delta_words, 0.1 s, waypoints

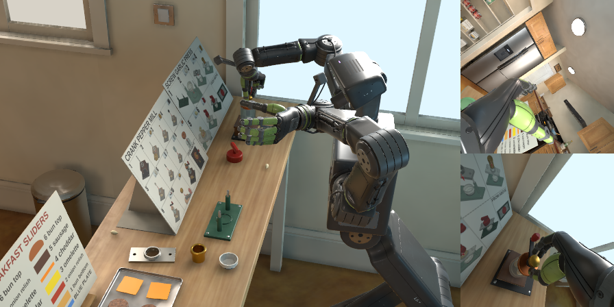R 74 1131 2044, 0 100 0, 35 0 94, 28, tips 14 25 124, 24 68 125, 6 68 125, -10 43 56, -22 42 51. L 38 754 1281, -98 -17 4, 3 9 100, 96, tips 15 12 123, 21 -106 124, 4 -106 125, -13 -107 122, -28 -104 102. Base. Camera 1291, 0 56 83, 100 -1 0

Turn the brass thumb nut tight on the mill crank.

R right 2 away 1 ccw 53 open 2t500500500i500500500m500500500r500498506l500499504 L right 1 B500500500
